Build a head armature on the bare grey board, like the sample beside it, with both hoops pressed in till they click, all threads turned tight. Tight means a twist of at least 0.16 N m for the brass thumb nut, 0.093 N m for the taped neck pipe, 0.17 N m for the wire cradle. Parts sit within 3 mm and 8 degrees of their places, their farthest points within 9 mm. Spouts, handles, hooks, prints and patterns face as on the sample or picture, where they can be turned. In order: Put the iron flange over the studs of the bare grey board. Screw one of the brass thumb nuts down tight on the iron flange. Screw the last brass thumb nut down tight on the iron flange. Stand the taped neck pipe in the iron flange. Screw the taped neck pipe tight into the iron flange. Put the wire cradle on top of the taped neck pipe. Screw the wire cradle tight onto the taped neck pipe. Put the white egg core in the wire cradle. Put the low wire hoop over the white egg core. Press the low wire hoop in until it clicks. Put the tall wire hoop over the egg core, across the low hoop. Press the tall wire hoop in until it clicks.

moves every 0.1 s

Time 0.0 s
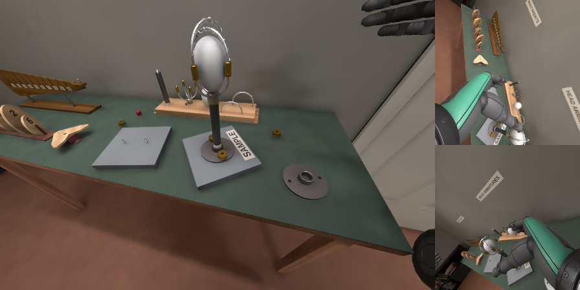C543 R546502298403520516517504598096t515488623i521606624m504606625r487607622l472604602e588576253 L439475297558530576579457457096t515512623i521394624m504394625r487393622l472396602e380500205 E509520

hold
R500492500
R500479500
R500464499
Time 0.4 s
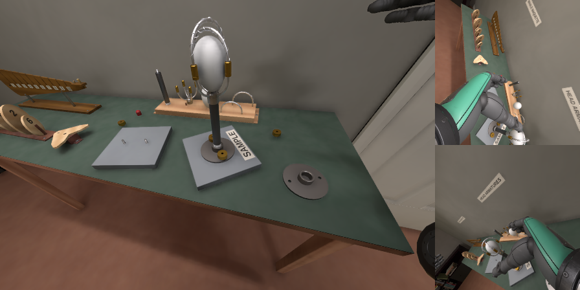C543 R546496298404521516517504598096t515488623i521606624m504606625r487607622l472604602e589573255 L439475297558530576579457457096t515512623i521394624m504394625r487393622l472396602e380500205 E509520

R499453499e518455516
R500454499e520455510
R500463499e514464506 L500499499
R501478499
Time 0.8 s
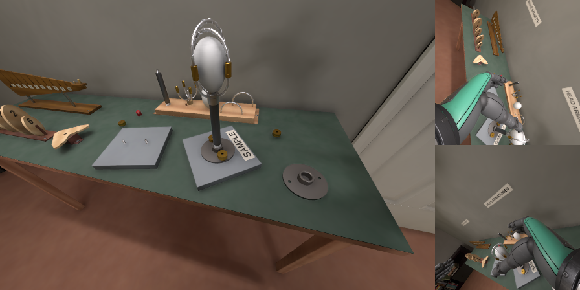C543 R546481298404521516517504598096t515488623i521606624m504606625r487607622l472604602e596556260 L439475297558530576579457457096t515512623i521394624m504394625r487393622l472396602e380500205 E509520

R500490500
hold
R500500500
hold
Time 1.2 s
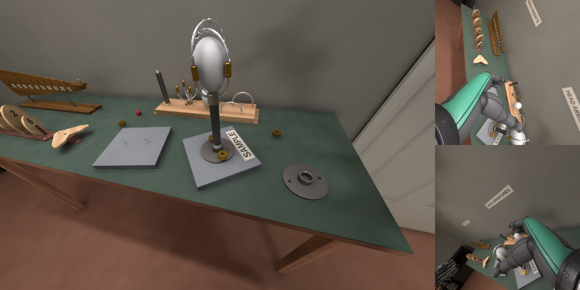C543 R546479298404521516518504598096t515488623i521606624m504606625r487607622l472604602e596554261 L439475297558530576579457457096t515512623i521394624m504394625r487393622l472396602e380500205 E509520

hold
hold
R500498499 L500498499
R500493498e503493495 L500493498e499495499
R500486497501500500500e505487490 L500487497501500500500e498488498
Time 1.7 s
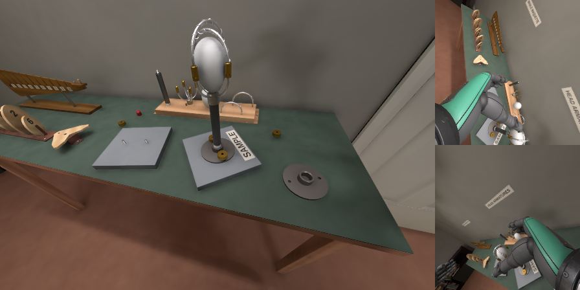C543 R546479298404521516518504598096t515488623i521606624m504606625r487607622l472604602e596553261 L439475297558530576579457457096t515512623i521394624m504394625r487393622l472396602e380500205 E509521

R500480496e505481486 L499481496e497480496
R499477497e503478485 L499478496e497474494
R499474498e503473485 L500474498e498469493
R500471499500500500500e503470486 L500471499e500466493
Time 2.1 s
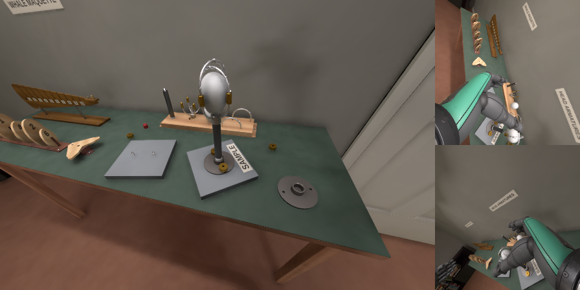C540 R547481303404520517518502598096t515488623i521606624m504606625r487607622l472604602e599556261 L440477302558529576579458456096t515512623i521394624m504394625r487393622l472396602e380502210 E509520

R501474500e501473487 L500474500e500468493
R501476500e500476487 L500477500e499471493
R500479500e499477488 L500479500e498472493
R500478500e499476488 L500478499e499471493
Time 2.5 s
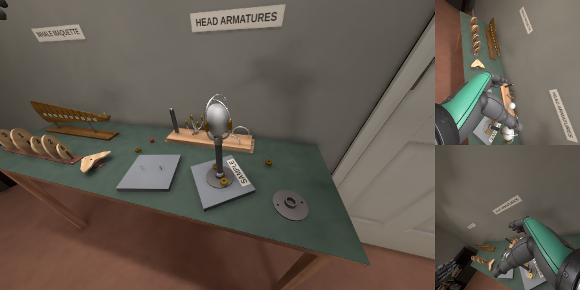C536 R548484309404520517518502598096t515488623i521606624m504606625r487607622l472604602e600558262 L441480308558529576579458456096t515512623i521394624m504394625r487393622l472396602e381502214 E509520

R500477500e499476488 L500477499501500500500e499470493
R500476500e499475488 L500476500e499470493
R500478500e499476488 L500478500e499470494
R500479501e499476489 L500479500e500470494
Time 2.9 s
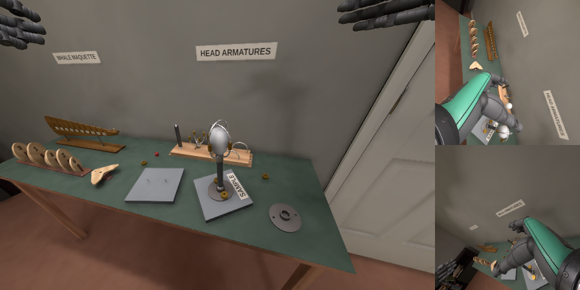C533 R549488315404520517518502598096t515488623i521606624m504606625r487607622l472604602e601561263 L443484315558528576579458455096t515512623i521394624m504394625r487393622l472396602e382503218 E509520

R500478501e499475490 L500478501e500470494
R500478501e499476490 L500478501e501470495
R500478500e499476490 L500478500e501470495
R501478500e499476491 L500478500499500500500e501470495
